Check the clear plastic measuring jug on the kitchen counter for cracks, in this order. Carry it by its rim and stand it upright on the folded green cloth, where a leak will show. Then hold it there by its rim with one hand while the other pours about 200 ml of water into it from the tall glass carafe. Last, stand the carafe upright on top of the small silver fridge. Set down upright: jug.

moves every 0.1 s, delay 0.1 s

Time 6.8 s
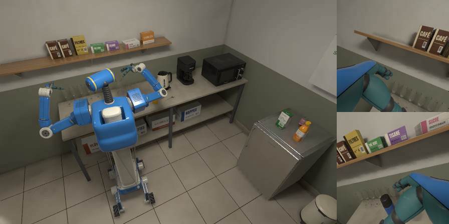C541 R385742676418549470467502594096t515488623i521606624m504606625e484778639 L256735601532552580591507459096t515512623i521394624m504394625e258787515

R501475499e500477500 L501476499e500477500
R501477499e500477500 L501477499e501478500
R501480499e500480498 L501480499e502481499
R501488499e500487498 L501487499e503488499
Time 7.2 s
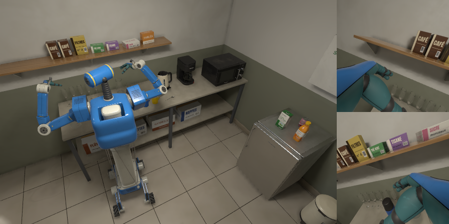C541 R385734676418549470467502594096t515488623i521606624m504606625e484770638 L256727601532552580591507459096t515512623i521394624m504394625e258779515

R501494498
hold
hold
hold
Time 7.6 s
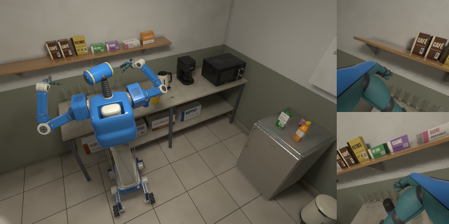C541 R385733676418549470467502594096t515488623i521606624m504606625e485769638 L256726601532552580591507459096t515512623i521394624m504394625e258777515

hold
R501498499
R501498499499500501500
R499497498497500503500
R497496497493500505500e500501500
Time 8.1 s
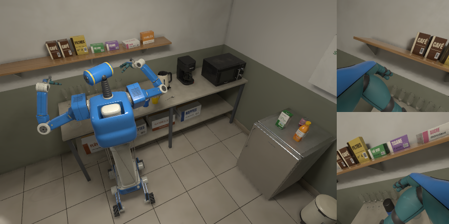C541 R385733676418548469467503594096t515488623i521606624m504606625e484769638 L256726601532552580591507459096t515512623i521394624m504394625e258777515

R494495495488500508500e501500499
R493493495483500511500e500503499
R492491494478500515500e498506499
R491488495473500518500e498507499
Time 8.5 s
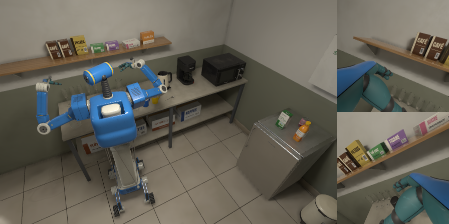C541 R382730674413533463466515593096t515488623i521606624m504606625e485769638 L256726601532552580591507459096t515512623i521394624m504394625e258777515

R491486496467500520500e498507498
R492484498462499521500e498508498
R494483502457499523500e498509497
R497482506452498524500e498510497
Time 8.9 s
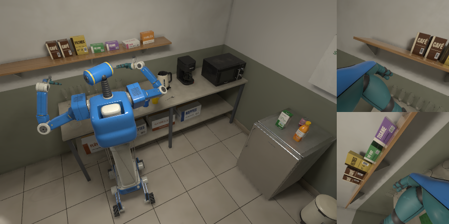C541 R378723673411484457455549575096t515488623i521606624m504606625e484773637 L256726601532552580591506459096t515512623i521394624m504394625e259777515

R500482512447498525500e498511497
R503484518443497526500e498512496
R506489525439496527500e498512495
R509495532434494528500e498512495
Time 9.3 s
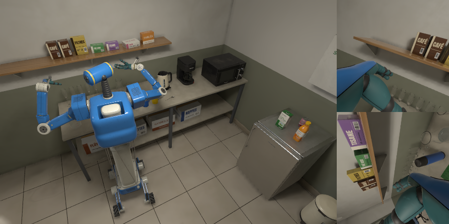C541 R379715681426434486433569526096t515488623i521606624m504606625e483777635 L256726601532552580591506459096t515512623i521394624m504394625e258777515

R512502538431493529500
R513511542429491529500
R514520545428490530500
R514531546426489532500
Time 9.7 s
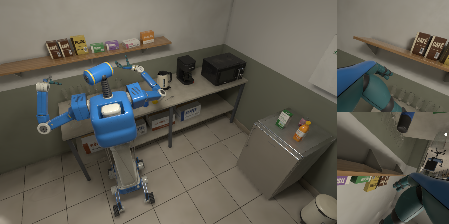C541 R384718699452428550413533464096t515488623i521606624m504606625e482782633 L256726601532552580591506459096t515512623i521394624m504394625e258777515

R514540545427489533500
R512549542427489535500
R511557538429491536500
R509563531430492537500
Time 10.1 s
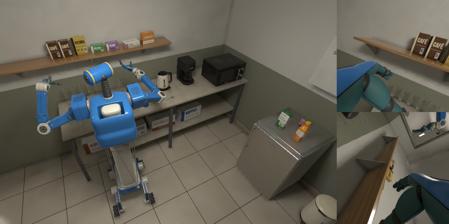C541 R389735716463474589420461455096t515488623i521606624m504606625e482785631 L256726601532552580591507459096t515512623i521394624m504394625e258777515

R508565524434494537500
R506566518436496537500e497511492
R504567512439498536500e498509493
R504565507442501535500e499508493
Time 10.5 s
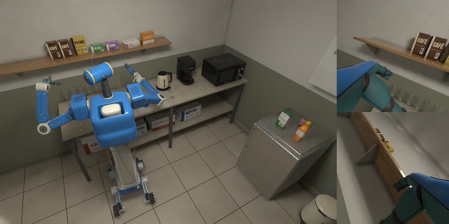C541 R390763725454534582454412511096t515488623i521606624m504606625e481790628 L256726601532552580591506459096t515512623i521394624m504394625e258777515

R503563502446503533500e498509493
R502559498450505530500e498508494
R501554494455506527500e498507494
R501549492459507524500e498507494
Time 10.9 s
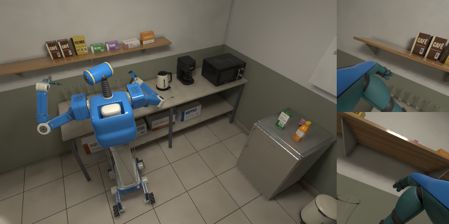C541 R390791725434559546495436577096t515488623i521606624m504606625e480794625 L256726601532552580591507459096t515512623i521394624m504394625e258777515

R501543490464507521500e499506495
R501538490468507518500e499505496
R501531490474507514500e499504497
R501524492479506511500e499503498
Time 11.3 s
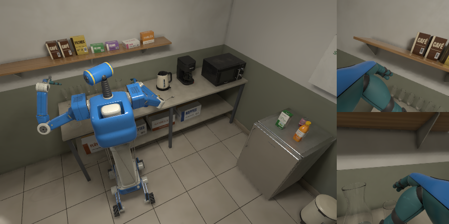C541 R390807720422557527515476596096t515488623i521606624m504606625e479796623 L256726601532552580591506459096t515512623i521394624m504394625e258777515

R500518493485505508500e499502498
R500511495490503505500e499501499
hold
R501500498
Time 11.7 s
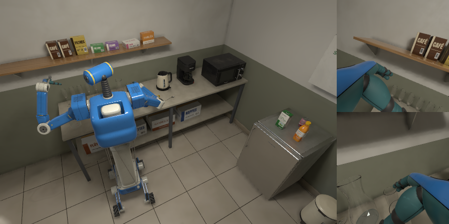C541 R390812718419555521521492598096t515488623i521606624m504606625e479797622 L256726601532552580591507459096t515512623i521394624m504394625e259777515

R501498499500500500500
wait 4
R502498499
R502497499
hold
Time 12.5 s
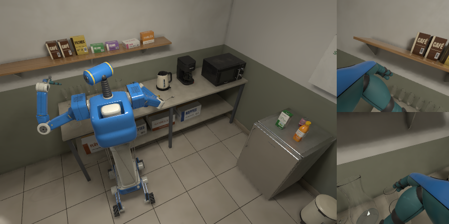C541 R390812718419555521521492598096t515488623i521606624m504606625e480797622 L256726601532552580591506459096t515512623i521394624m504394625e259777515

hold
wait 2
Rt500496499i500505498m500502499
Rt498488494i500514493m500509495
Rt501481488i500522486m500513491
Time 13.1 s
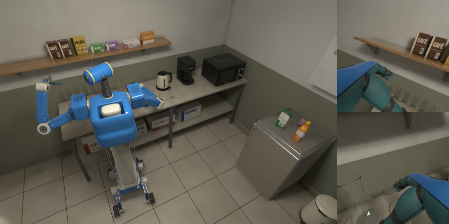C541 R390812718419555521521492598096t515486622i521608623m504607625e480797622 L256726601532552580591507459096t515512623i521394624m504394625e259777515

Rt502481486i500519485m500520485
Rt500487489
Rt500493494m500511492
Rt497498497
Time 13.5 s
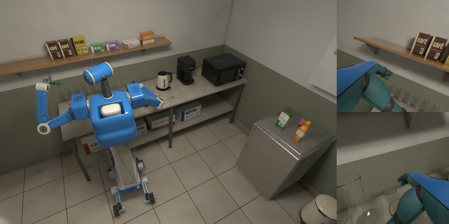C541 R390812718419555521521492598096t515465608i521628609m504628610e480797622 L256726601532552580591507459096t515512623i521394624m504394625e259777515

Rt498499499
Rt500504504i500492506m500492506 L501500498t500494501i500506501m500507500
R499499499500501501500t501512509i500488510m500487510 L501508498499501500500t500489501i500512501m500512500
R498500500i500488510m500488510 L500518497498501500500t500488501i500514501m500512500
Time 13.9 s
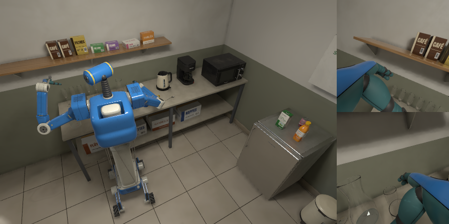C541 R390812718419555522521492597096t514468611i521623613m504624614e479797622 L256727601532552579591506459090t515506624i521401626m504400625e259778515

R496501500500502502500t501510507m500495504 L499531496496502499500t500487500i500511500m500512500
R494501501500502502500t501506504i500494503m500495503 L499541494495502499500t500488500i500511500m500512500
R493502502499503502500m500496502 L499550494494503499500t500488500i500511500m500512500
R492501503499503502500t500499501i500496502m500498501 L498554493494503499500t500487500i500511500m500512500
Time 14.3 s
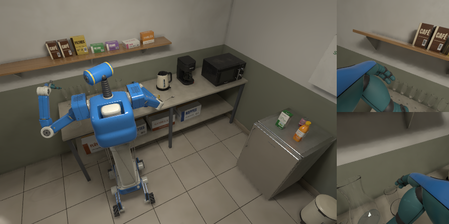C541 R388812719418553524524494597096t516479618i521614619m504616620e476800622 L255742599535556575590503456060t515491624i521416626m504415625e266789511

R491502503499504503500t500502500i500491503m500495501 L498555493494504498500t500489500i500512500m500512500
R489503503500504504500t500497498i500501500m500499500 L498555493493504498500t500490500i500505500m500505500
R488503503499505504500t500504501i500501500 L498555494493504498500t500498500i500505500m500505500
R488503503499505504500t500512504i500496502m500497501 L498555494493503499500t500498500i500503500m500503500
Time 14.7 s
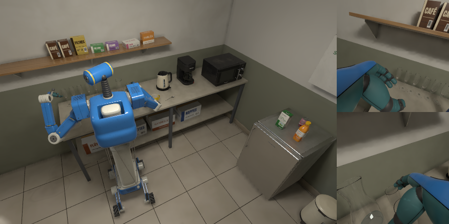C541 R384814720418550527528495596096t516478618i521611621m504613620e471804621 L255761597539561569588497452039t515480625i521426626m504425625e276798507

R489503503499505504500t500501500i500502499m500501500 L498556494493503499500t500498499i500504499m500502499
R490503503500504503500t500502500i500499500m500500501 L498556493493503499500t501488498i500509498m500504499
R491502503500504503500t500494498i500505498m500503500 L498556493494503498500t500496500i500503500m500502500
R492501502500503503500 L498555493494503499500t500491498i500505499m500504499
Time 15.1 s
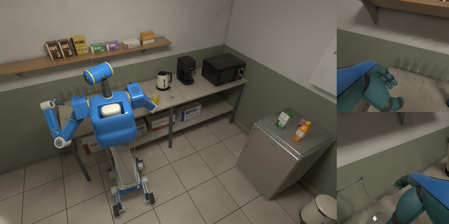C541 R379815722417547531534498594096t515483619i521611621m504613621e464809620 L254783595543566562586491449028t516474623i521433624m504429625e288805502

R494501502499503503500 L498551494494503499500t499505501i500495501m500499501
R495501502 L498544495494503499500
R496501501500502501500 L499533496495502499500m500498501
R497500500 L500522497e508505501
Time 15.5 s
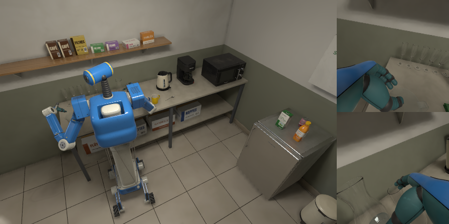C541 R376816723417544534537500593096t516480619i521613620m504615621e458812619 L253804593547569554583485446033t515477624i521429625m504429625e297809498

R499499499500501501500 L501511498499501500500
hold
hold
hold
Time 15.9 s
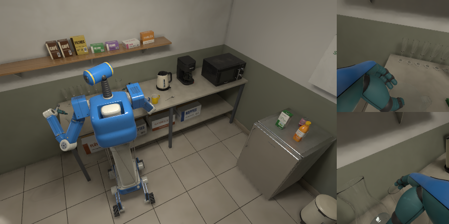C541 R376816723417544534538500592096t516480619i521613620m504615621e457813619 L253807592548570553583485446034t515477624i521429625m504429625e299810498

hold
hold
L501497499
hold
L502497499
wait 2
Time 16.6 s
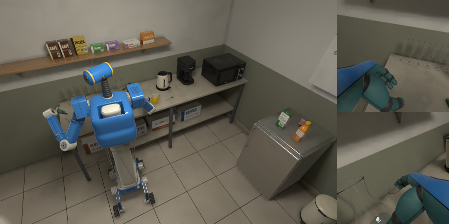C541 R376816723417544534538500592096t516480619i521613620m504615621e457813619 L253806592548570553583485446034t515477624i521429625m504429625e299810498

hold
R495505502t500499499i500501499m500501499 L498503504
R488513505 L494508511
R479521508i500501499 L490515520
R475525510 L487520526
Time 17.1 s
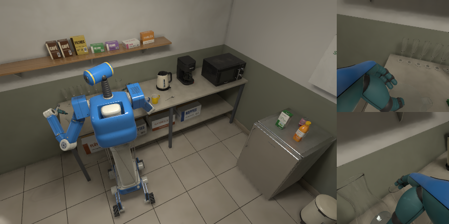C541 R372821725417543534538500593096t516479618i521614619m504615620e452814620 L251809596548570553583484446034t515477624i521429625m504429625e297811501

R476523510500500499500 L487523526
R480519508 L490522523
R483514506e481499506 L495520517
R484514506e481499506 L500519512500499501500
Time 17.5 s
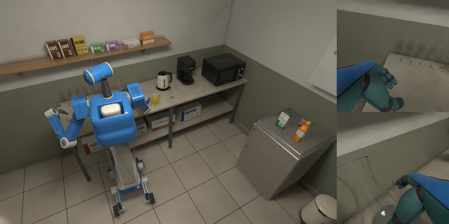C541 R364828728417544534538500593096t516479618i521615619m504615620e445814621 L247818605548570553582484446034t515477624i521429625m504429625e295812507

R483514507e479499506 L503519508
R483515507e477499505 L504519506
R484513507e479498505 L505517505500500500500
R487511505e482497504 L504515504
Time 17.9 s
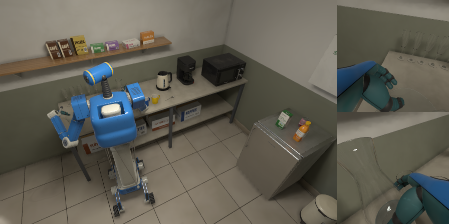C541 R356835731417544534538500593096t516479618i521615619m504615620e435814624 L247826608548570553583485446034t515477624i521429625m504429625e298815510

R492506503e488498503 L504509502
Re495499501
hold
hold
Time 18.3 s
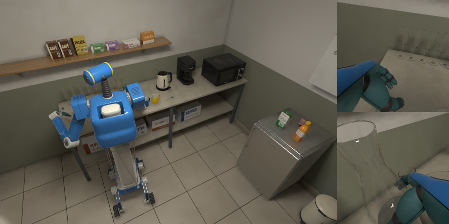C541 R354837732417544534538500593096t516479618i521615619m504615620e432813624 L248829609548570553583484446034t515477624i521429625m504429625e299816510

Rt501499500
hold
Rt500499500i500496503m500495503 Lt500494500i500505500m500505500
Rt499500500
Ri500495503m500495503 Li500505500m500505500
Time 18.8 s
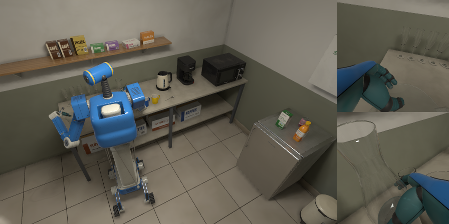C541 R354837732417544534538500593096t516478618i521613620m504613621e432813624 L248829609548570553583484446029t515475624i521431626m504431626e299816510

Ri500494503m500495503 Lt500495500i500505500m500506500
Ri500494503m500495503 Lt500496500i500505500m500505500
Rm500495502 Lt500496500i500505500m500506500
Ri500496502m500494501 Lt500496500i500506500m500506500
